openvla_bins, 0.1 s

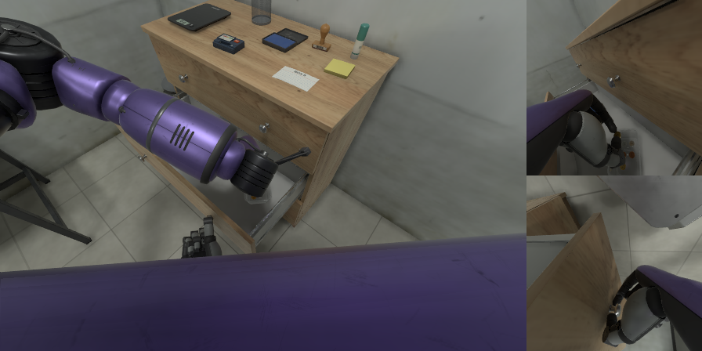R -209 156 787, -12 -95 28, -28 30 91, 10, tips 29 57 195, 30 109 197, 11 79 109, -17 75 98, -39 73 89. L -15 -23 790, 21 37 91, 53 74 -42, 2, tips 29 -62 196, 31 -102 198, 11 -78 110, -18 -76 98, -39 -73 89. Camera 1226, 0 -55 -84

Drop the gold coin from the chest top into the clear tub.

128 128 128 128 128 128 0 128 128 128 128 128 128 128 128 128 128 128 128 128 128 128 125 134 142 128 128 128 0 128 128 128 128 128 128 128 128 128 128 128 128 128 128 128
